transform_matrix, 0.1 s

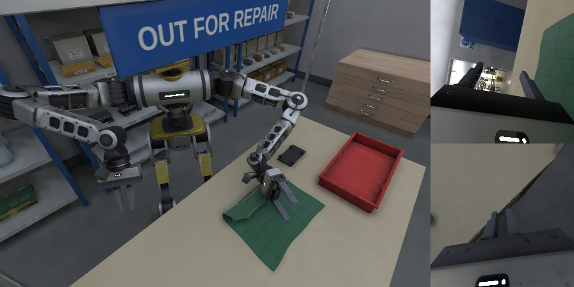R 464 -190 120, 47 0 -88, 0 -100 0, 18. L 573 282 103, 100 10 -2, -2 -1 -100, 80. Base. Camera 880 -18 668, -75 17 -64, 23 97 0
right matrix: 0.882 0.000 0.472 0.464 0.000 -1.000 0.001 -0.190 0.472 -0.001 -0.882 0.120; gripper: 0.018
left matrix: 0.096 -0.017 0.995 0.573 -0.995 -0.009 0.096 0.282 0.008 -1.000 -0.018 0.103; gripper: 0.080
base: 0.000 0.000 0.000

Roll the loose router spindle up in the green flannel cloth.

right matrix: 0.882 0.000 0.471 0.464 0.000 -1.000 0.001 -0.190 0.471 -0.001 -0.882 0.120
left matrix: 0.096 -0.003 0.995 0.590 -0.995 0.001 0.096 0.293 -0.001 -1.000 -0.003 0.100
